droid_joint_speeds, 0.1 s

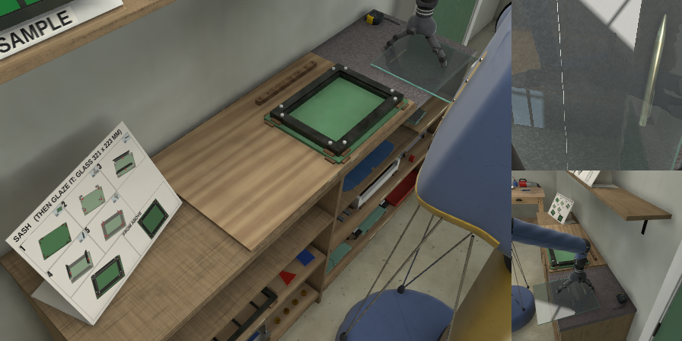R joints 70 93 -95 102 -68 -1 108, 438 -758 15, -6 5 -100, 98 -17 -7, 152, tips 0 -119 157, 15 118 160, -15 119 160. Torso joints 811. Base. Camera 62 970 1124, 37 -58 -73, -84 -54 0

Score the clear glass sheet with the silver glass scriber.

[0.14, 0.12, -0.19, 0.13, 0.04, -0.04, 0.00, 0.00, 0.000, 0.000, 0.000, 0.000, 0.000, 0.000, 0.000, 0.000, 0.000, 0.003, 0.000, 0.000, 0.00]
